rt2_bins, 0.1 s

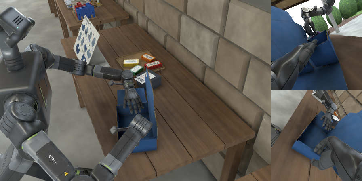R 430 -165 105, 0 0 -100, 11 99 0, 23, tips 15 28 124, 21 66 126, 4 66 125, -12 67 122, -27 69 109. L 447 113 19, -11 -52 -84, -9 85 -52, 28, tips 55 -104 74, 26 -141 101, 4 -153 102, -18 -145 97, -40 -123 85. Base. Camera 322 -920 973, 13 78 -61, 98 -20 -6

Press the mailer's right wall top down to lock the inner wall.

0 128 128 124 128 128 128 193 128 128 128 128 128 128 128 128 128 128 128 128 128 128 128 128 128 128 128 128 128 184 127 127 128 128 128 128 128 128 128 128 128 128 128 128 128 128 128 128
